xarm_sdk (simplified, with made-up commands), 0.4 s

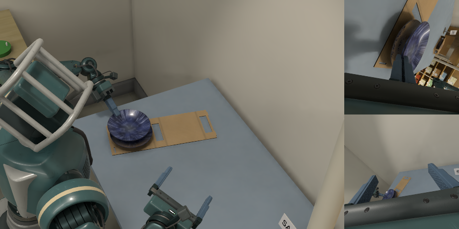R 314 -329 1248, 78 61 -8, 54 -75 -38, 110. L 371 363 861, 23 -76 -61, 14 -60 79, 2. Base. Camera -81 -1038 2289, 32 64 -70, 90 -43 1
right.set_servo_cartesian([313.7, -329.2, 1247.7, -102.5, -66.9, -40.5])
right.set_gripper_position(850)
left.set_servo_cartesian([371.2, 362.9, 861.4, 127.9, -1.6, 15.7])
left.set_gripper_position(19)
base.move(0.0, 0.0, 0.0)

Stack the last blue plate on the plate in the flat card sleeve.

right.set_servo_cartesian([313.6, -329.3, 1247.7, -102.4, -66.9, -40.5])
left.set_servo_cartesian([371.1, 363.9, 845.4, 127.7, -2.1, 15.7])
left.set_gripper_position(0)
base.move(-0.1, 0.2, 0.0)
